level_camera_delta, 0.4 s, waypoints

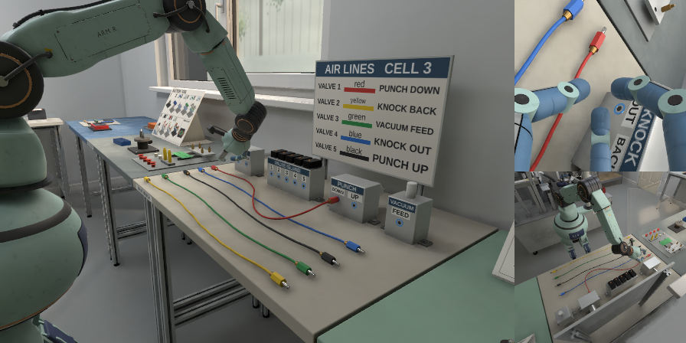R -102 275 1161, -33 62 71, 66 -39 65, 22, tips 0 -19 146, 17 10 147, -16 10 147. Base. Camera 349, 0 28 96, 100 0 0

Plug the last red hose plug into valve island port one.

R462529555501471499501i500500500m499500499 B500500500
